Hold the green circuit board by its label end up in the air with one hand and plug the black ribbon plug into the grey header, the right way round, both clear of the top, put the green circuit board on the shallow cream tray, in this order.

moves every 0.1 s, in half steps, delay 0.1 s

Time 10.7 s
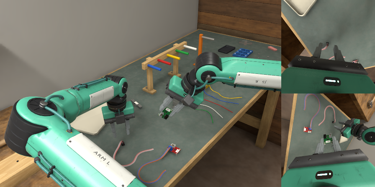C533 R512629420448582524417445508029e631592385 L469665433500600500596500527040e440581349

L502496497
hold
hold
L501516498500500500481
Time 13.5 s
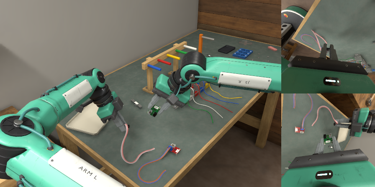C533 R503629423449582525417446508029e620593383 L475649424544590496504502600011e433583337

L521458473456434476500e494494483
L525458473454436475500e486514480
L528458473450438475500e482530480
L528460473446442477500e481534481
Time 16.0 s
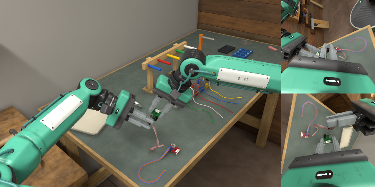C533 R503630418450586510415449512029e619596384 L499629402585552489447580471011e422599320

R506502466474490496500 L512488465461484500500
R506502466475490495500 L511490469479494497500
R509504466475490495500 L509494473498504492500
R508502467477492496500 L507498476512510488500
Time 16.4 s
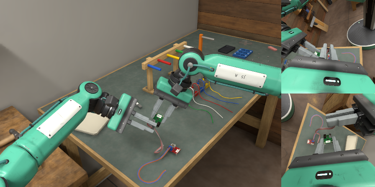C533 R505631411453588490412455515029e616600384 L501627395587548485453567443011e421602316

R507502469479492497500 L505502480518512490500
R504502477485494498500 L504502486517510491500
R504500489 L502502497512506496500
L502502501507504500500
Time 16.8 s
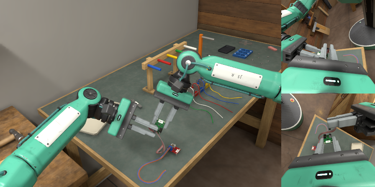C533 R505632405456586474410459517029e614603384 L502627392589542483455576453011e419607314

R504496498500500500500 L502500501
hold
hold
hold
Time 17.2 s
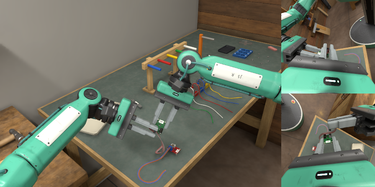C533 R506632405456586473410459517029e614603384 L502628392589543483454578457011e420606314

L500502496501498498500
L499508495
L498512496
L498512499
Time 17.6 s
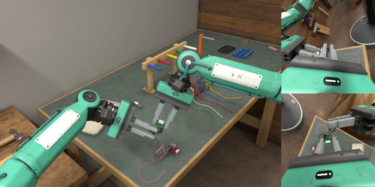C533 R506632405456586473410459517029e614603384 L501629392589542484455578457011e419608313

L501510503500498500500
L501508505
L501502505
L503498507
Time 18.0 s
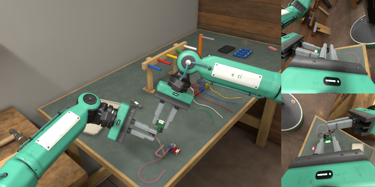C533 R506632405456586473410459517029e614603384 L501632393590542485456578456011e419608314

L506492506
L507490504
L508488502
L508486502
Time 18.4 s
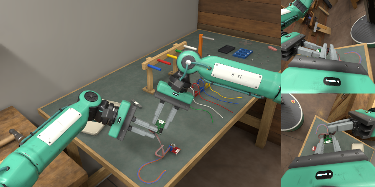C533 R506632405456586473410459517029e614603384 L502630395589542485456578456011e420605315

L506488501
L504492500
L503494499
hold
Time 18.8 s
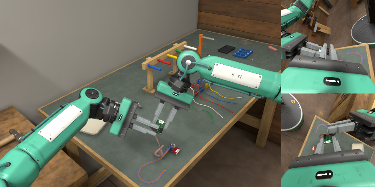C533 R506632405456586473410459517029e614603384 L502629395590542485456578456011e420603317

hold
hold
L504498498503500499500
hold
L503498499497498501500
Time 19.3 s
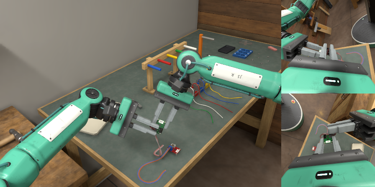C533 R506632405456586473410459517029e614603384 L503628396590542485456579457011e421603317

L502498501495496501500
L502500501503500499500
L502502501513504498500
L501500503508502498500
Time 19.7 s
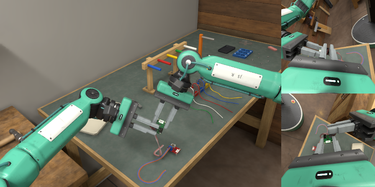C533 R506632405456586473410460517029e614603384 L503629396590542485456579457011e421603317

L501498503497498501500
hold
L502498501
hold
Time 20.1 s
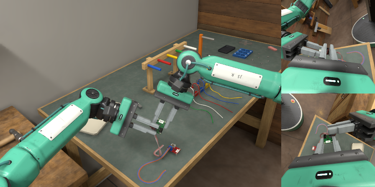C533 R506632405456586474410460517029e614603384 L503629397590541485456579457011e421603317

hold
L502498501493496503500e502500508
L502496504489496503500
L501500503503502499500
L499502502518508497500
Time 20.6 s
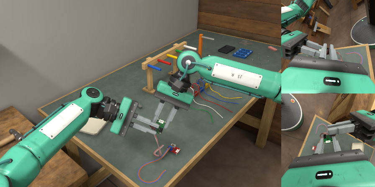C533 R506632405456586474410460517029e614603384 L503629397590542484456577454011e421602318

L501500503504500500500
L502498504486492503500e501498505
L501498503499496502500
L499502502517504499500
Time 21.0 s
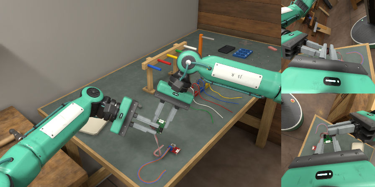C533 R506632405456586474410460517029e614603384 L503629397589542484456577454011e421602319

L501500503504500500500
L501498505486492503500
L501500505497496501500
L500502504515504498500
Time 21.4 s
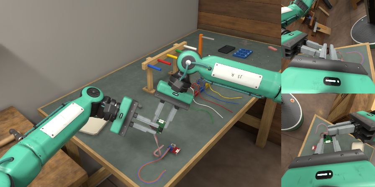C533 R506632406456586475410460517029e614603384 L503629398589542484456577454011e421602319

L500500504504500500500
L501498505486492503500e502498508
L501500505499496502500
L498504503517504499500
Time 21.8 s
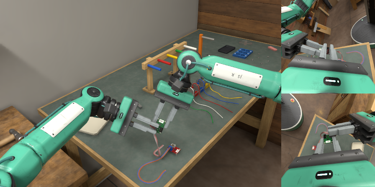C533 R506632406456586475410460517029e614603384 L503630398589542483456577454011e421602320

L498502503511502497500
L500500504497496501500
L501498505493494503500
hold
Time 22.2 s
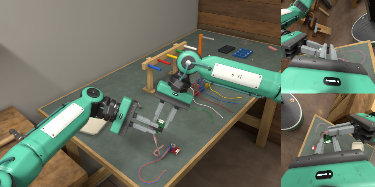C533 R506632406456586475410460517029e614603384 L502630398590541483456579458011e421603320

L501500503
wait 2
L500498500
L500496496
L501494494
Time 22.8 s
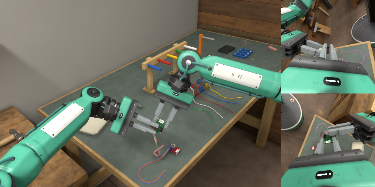C533 R506632405456586474410459517029e614603384 L503630398589542484456579457011e421603320

L502494492
L502494492
hold
L502496497
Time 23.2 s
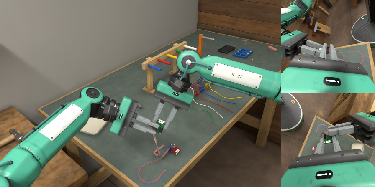C533 R506631404456586473410459517029e614603384 L502629397589542485456579457011e421604318

L503498499
hold
hold
hold
L501498498500500500510
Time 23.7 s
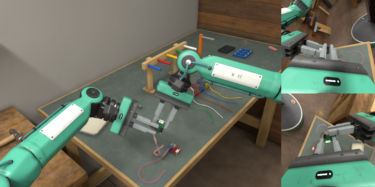C533 R506632405456586473410459517029e614603384 L503629397589542485456579457011e421604318

L501498498500500500509
hold
hold
L502498497505494503500
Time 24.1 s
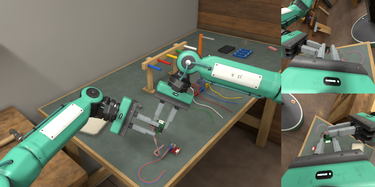C533 R506632405456586473410460517029e614603384 L502629398590542485456579457020e421604319

L504498498510482511500
L504498498516470516500
L502498497521464520500
L502500497522462522500
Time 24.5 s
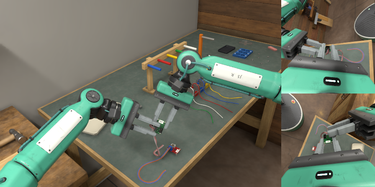C533 R506632405456586473410459517029e614603384 L503630398586550502456579457020e419610313

L504500500522460522500
L503500502523458523500
L502500501524460522500
L502498501521462520500
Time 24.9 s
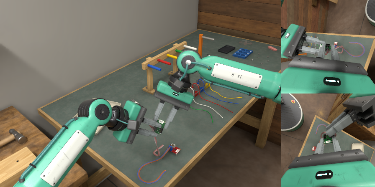C533 R506632405456586473410459517029e614603384 L503630398571560536456578457020e418627304

L502498501519466519500
L502498501513476513500
L502498501506488506500
L501498498e499492497
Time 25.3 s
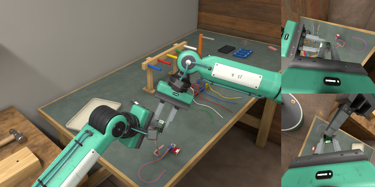C533 R506632405456586473410459517029e614603384 L503630399555561557456579457020e419633302

hold
hold
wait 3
L504500498
hold
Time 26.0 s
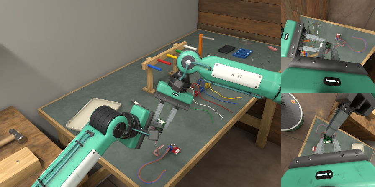C533 R506632405456586473410459517029e614603384 L503630399554562557456579456020e419632301

hold
L501498498
hold
L501498498500500500480
L501498498500502500500
L498498499
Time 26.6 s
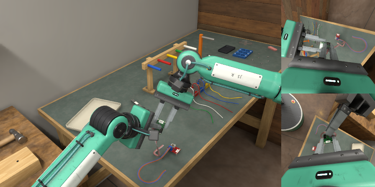C533 R506632405456586473410459517029e614603384 L503630399554562557456579456011e419632301

hold
hold
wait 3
R504498498500500500527
hold
